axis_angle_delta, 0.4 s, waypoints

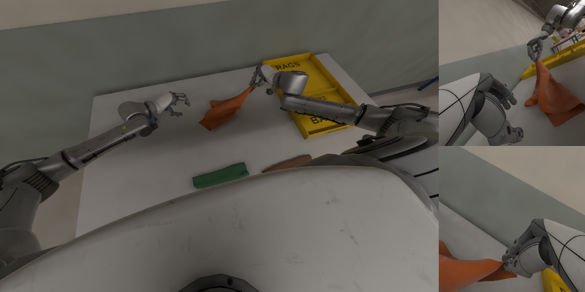R 635 -371 936, 41 18 -90, 90 9 43, 0, tips 17 42 135, 26 53 135, 6 52 136, -11 47 60. L 624 -2 895, 16 -50 -85, -45 73 -52, 44, tips 14 -21 134, 25 -81 135, 6 -80 135, -11 -43 72. Base. Camera 114 -20 1462, 41 -14 -90, -31 -95 0

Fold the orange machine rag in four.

right position: 0.1 0.0 -0.1; rotation: 0.81 -0.01 0.59 0.1; gripper: 0.1; thumb: 0.3 2.1 -0.8; index: -0.3 -1.0 -0.4; middle: 0.0 -0.9 -0.5; ring: 0.0 0.0 0.0
left position: 2.7 -1.4 -1.5; rotation: -0.41 -0.36 -0.84 13.6; gripper: 4.3; thumb: 0.0 0.0 0.0; index: 0.0 0.0 0.0; ring: 0.0 0.0 -0.1
base: 0.0 -0.1 0.0
